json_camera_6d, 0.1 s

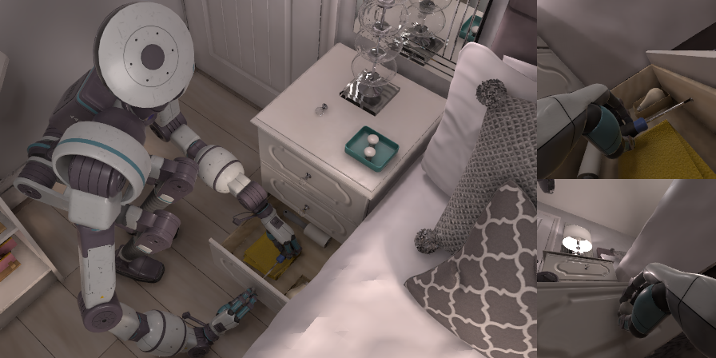R -74 408 1959, 65 -64 41, 44 -13 -89, 22, tips 20 35 152, 34 76 155, 8 78 155. L 64 263 2036, 23 68 69, -75 -33 57, 25, tips 21 -34 153, 33 -78 154, 9 -80 154. Base. Camera 2018, -3 -57 -82
{"right": {"position": [-0.074, 0.408, 1.959], "rotation": [-0.620, -0.759, -0.198, 0.438, -0.126, -0.890], "gripper": 0.022, "thumb": [0.020, 0.035, 0.152], "index": [0.034, 0.076, 0.155], "middle": [0.008, 0.078, 0.155]}, "left": {"position": [0.064, 0.263, 2.036], "rotation": [-0.622, 0.650, -0.437, -0.750, -0.333, 0.571], "gripper": 0.025, "thumb": [0.021, -0.034, 0.153], "index": [0.033, -0.078, 0.154], "middle": [0.009, -0.080, 0.154]}, "base": [0.000, 0.000, 0.000]}

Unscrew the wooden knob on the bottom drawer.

{"right": {"position": [-0.075, 0.408, 1.959], "rotation": [-0.610, -0.763, -0.215, 0.452, -0.112, -0.885], "gripper": 0.022, "thumb": [0.020, 0.034, 0.152], "index": [0.034, 0.077, 0.155], "middle": [0.008, 0.078, 0.154]}, "left": {"position": [0.063, 0.264, 2.035], "rotation": [-0.624, 0.647, -0.437, -0.749, -0.336, 0.572], "gripper": 0.010, "thumb": [0.024, -0.073, 0.138], "index": [0.031, -0.060, 0.148], "middle": [0.008, -0.062, 0.146]}, "base": [0.000, 0.000, 0.000]}
